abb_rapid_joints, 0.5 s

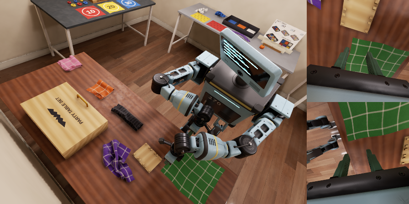R joints 114 21 -87 119 88 -93 8, 371 -35 146, 0 0 -100, 100 0 0, 44. L joints 114 -5 -83 47 83 -93 -38, 608 -31 150, 1 -1 -100, -100 -1 -1, 44. Torso joints 404. Base. Camera 1012 -7 1005, -57 -31 -76, -65 74 19
T_ROB_R: MoveAbsJ [113.6,20.8,-87.0,119.2,88.1,-93.2,8.3], vmax, fine, tool0;
T_ROB_R: g_MoveTo 43.6;
T_ROB_L: MoveAbsJ [114.2,-5.0,-83.0,46.9,83.1,-92.6,-37.7], vmax, fine, tool0;
T_ROB_L: g_MoveTo 44.3;
Set_torso [403.6];
Set_base [0.0,0.0,0.0];

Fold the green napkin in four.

T_ROB_R: MoveAbsJ [113.6,21.0,-87.0,119.2,88.1,-93.2,8.1], vmax, fine, tool0;
T_ROB_L: MoveAbsJ [114.2,-5.3,-83.0,46.4,83.1,-92.6,-37.9], vmax, fine, tool0;
Set_base [0.9,12.7,0.0];
